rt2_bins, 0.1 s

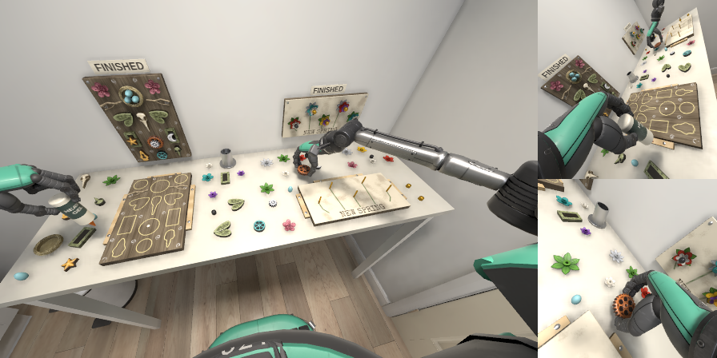R 561 -252 49, -1 2 -100, 92 40 0, 47, tips 15 16 124, 24 77 126, 6 78 125, -9 41 61, -21 40 55. L 446 386 158, 15 -19 -97, -59 77 -25, 28, tips 15 -25 124, 24 -68 125, 6 -69 125, -10 -43 56, -22 -42 51. Base. Head -12 42. Camera 112 -17 497, 68 -15 -72, -21 -98 1

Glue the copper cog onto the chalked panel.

0 126 146 128 129 128 132 169 128 128 128 128 128 128 128 128 128 128 128 128 128 128 128 128 128 128 128 128 128 219 128 128 128 128 128 128 128 128 128 128 128 128 128 128 128 128 128 128 128 128
